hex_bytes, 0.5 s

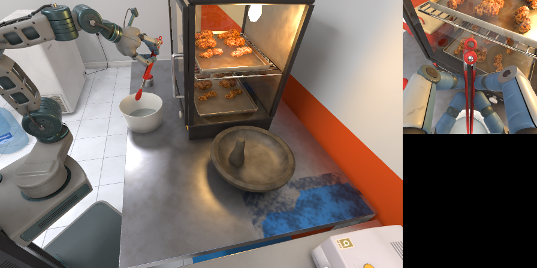R -181 359 837, 61 61 50, 16 53 -83, 20, tips 0 -20 152, 18 0 152, 0 19 152, -19 0 151. Camera 670, 3 69 72, 100 -4 0

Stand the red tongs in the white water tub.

7578948DC7AE7A87FCF8880080D8008007F37FF80D80F8017F37F380C
